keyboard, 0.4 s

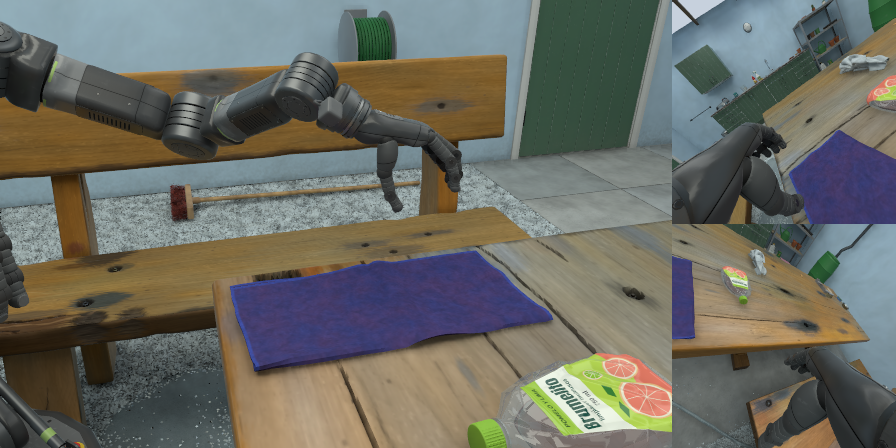R -290 235 396, 0 100 0, 87 0 -50, 96, tips 15 -12 123, 21 106 124, 4 106 125, -13 107 122, -28 104 102. L 127 326 782, 35 93 -9, -94 34 -9, 70, tips 15 -4 124, 21 -89 125, 4 -89 126, -13 -90 122, -28 -91 109. Camera 1209, 0 43 90, 100 0 0

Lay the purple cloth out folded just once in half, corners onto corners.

L> a71 r42 w16 i3 e6 j3 x1
